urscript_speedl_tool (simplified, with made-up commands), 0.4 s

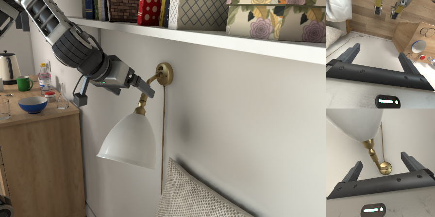R -72 195 644, 52 59 61, -82 16 55, 110. L -489 60 913, 0 100 0, -61 0 79, 110. Camera 1369, 2 35 94, 100 -5 0

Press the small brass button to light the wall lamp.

right: speedl(in_tool([-0.125, 0.057, -0.003, 0.47, -0.50, 0.12]), a=5)
right: rq_move(94)
left: speedl(in_tool([0.000, 0.000, 0.000, 0.00, 0.00, 0.00]), a=5)
left: rq_move(0)
